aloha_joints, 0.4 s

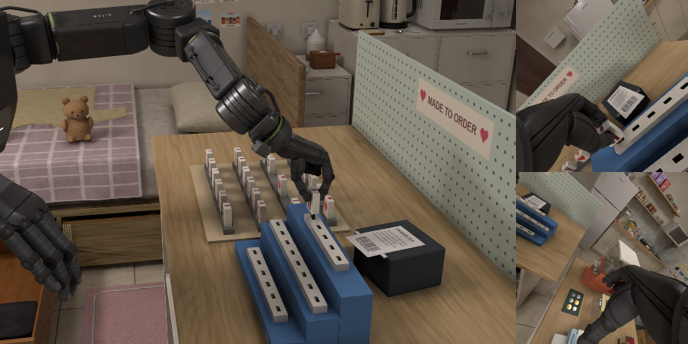R joints -61 76 88 126 86 -81 22, 380 -424 303, 0 0 -100, 100 0 0, 81, tips 13 -10 103, 18 89 104, 3 90 105, -11 90 102, -24 88 86. L joints 96 27 -111 89 48 -70 94, 642 125 153, 14 6 -99, -94 -29 -15, 10, tips 13 -27 105, 20 -49 106, 5 -49 105, -9 -36 47, -18 -35 43. Torso joints 767. Base. Camera 650 -930 627, -9 92 -38, 99 10 1
[1.683, 0.471, -1.932, 1.553, 0.834, -1.214, 1.635, 0.12, 0.013, -0.027, 0.105, 0.020, -0.049, 0.106, 0.005, -0.049, 0.105, -0.009, -0.036, 0.047, -0.018, -0.035, 0.043, -1.068, 1.321, 1.534, 2.195, 1.497, -1.408, 0.379, 1.00, 0.013, -0.010, 0.103, 0.018, 0.089, 0.104, 0.003, 0.090, 0.105, -0.011, 0.090, 0.102, -0.024, 0.088, 0.086, 0.767, 0.000, 0.000, 0.000]

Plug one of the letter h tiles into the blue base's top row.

[1.669, 0.468, -1.935, 1.546, 0.820, -1.207, 1.643, 0.00, 0.014, -0.040, 0.101, 0.019, -0.043, 0.103, 0.004, -0.043, 0.102, -0.009, -0.036, 0.047, -0.018, -0.035, 0.043, -1.068, 1.321, 1.534, 2.195, 1.497, -1.408, 0.379, 1.00, 0.013, -0.010, 0.103, 0.018, 0.089, 0.104, 0.003, 0.090, 0.105, -0.011, 0.090, 0.102, -0.024, 0.088, 0.086, 0.767, 0.000, 0.000, 0.000]
